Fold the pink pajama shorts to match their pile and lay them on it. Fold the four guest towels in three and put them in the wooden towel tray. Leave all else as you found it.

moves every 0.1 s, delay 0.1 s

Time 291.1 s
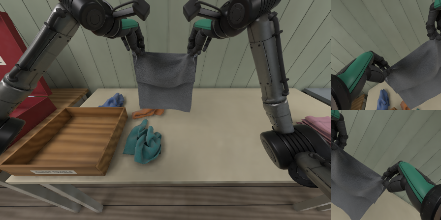C539 R524523360487586549489450586000t516544622i523557626m505558627r487550621l472552609e580561288 L476523361514587548486550414000t517456622i522439626m504441625r488447622l472446609e408544286 E500530

B491564499
B491563499
B491562500
B491560500
B491558499
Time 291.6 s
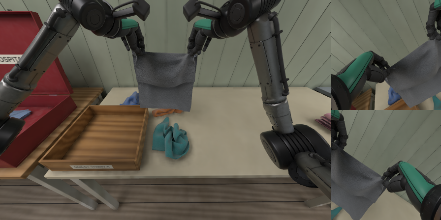C539 R524523360487586549489450586000t516544622i523557626m505558627r487550621l472552609e580561288 L476523361514587548486550414000t517456622i522439626m504441625r488447622l472446609e407544286 E500530

B491557499
B492555499
B493552500
B493550500
Rm500486493 B493548499
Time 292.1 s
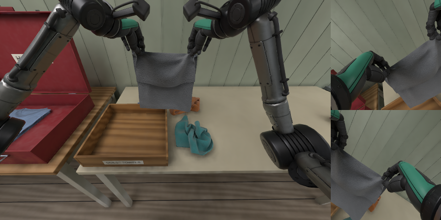C539 R524523360487586549489450586000t516544622i523557626m505558627r487550621l472552609e579561288 L476523361514586548487550414000t517456622i522439626m504441625r488447622l472446609e407544286 E500530

B493545499
B494541500
B494538500
B495536499
B495533499
